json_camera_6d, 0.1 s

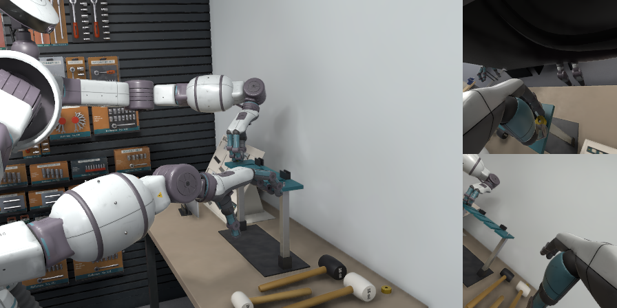R 55 136 1182, 49 71 51, 64 -69 34, 119, tips 21 -14 152, 30 130 154, 6 130 155. L 28 6 1804, 5 98 21, 46 -21 86, 19, tips 22 -37 153, 30 -78 155, 5 -76 154. Base. Camera 693, -4 -98 -22
{"right": {"position": [0.055, 0.136, 1.182], "rotation": [-0.592, -0.156, 0.791, 0.641, -0.686, 0.344], "gripper": 0.119, "thumb": [0.021, -0.014, 0.152], "index": [0.030, 0.130, 0.154], "middle": [0.006, 0.130, 0.155]}, "left": {"position": [0.028, 0.006, 1.804], "rotation": [-0.888, -0.053, 0.457, 0.457, -0.211, 0.864], "gripper": 0.019, "thumb": [0.022, -0.037, 0.153], "index": [0.030, -0.078, 0.155], "middle": [0.005, -0.076, 0.154]}, "base": [0.000, 0.000, 0.000]}

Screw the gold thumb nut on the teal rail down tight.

{"right": {"position": [0.055, 0.135, 1.182], "rotation": [-0.593, -0.156, 0.790, 0.639, -0.688, 0.344], "gripper": 0.119, "thumb": [0.021, -0.014, 0.152], "index": [0.030, 0.130, 0.154], "middle": [0.006, 0.130, 0.155]}, "left": {"position": [0.028, 0.006, 1.803], "rotation": [-0.842, -0.088, 0.533, 0.539, -0.204, 0.818], "gripper": 0.020, "thumb": [0.022, -0.036, 0.153], "index": [0.030, -0.078, 0.155], "middle": [0.005, -0.076, 0.153]}, "base": [0.000, 0.000, 0.000]}
